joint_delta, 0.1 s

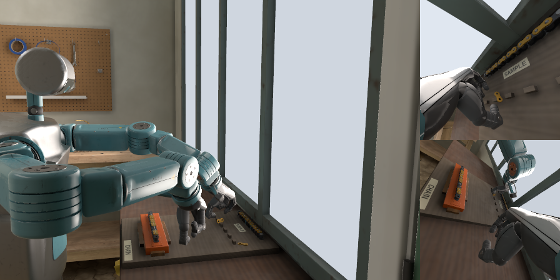R joints 107 72 -96 119 98 -52 -10, 469 -241 90, 0 0 -100, 58 82 0, 12, tips 18 28 106, 17 66 108, 6 43 74. L joints 103 -6 -108 56 63 -95 86, 616 60 39, -14 31 -94, -87 -49 -3, 25, tips 16 -19 107, 17 -75 108, 7 -44 74. Torso joints 234. Base. Camera 310 -1067 445, 24 96 -13, 97 -24 1

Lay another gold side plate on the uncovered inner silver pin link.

R501500500501500499501500t500499500i500500500m499500500 L501504501509496500505500t501500501m500500500
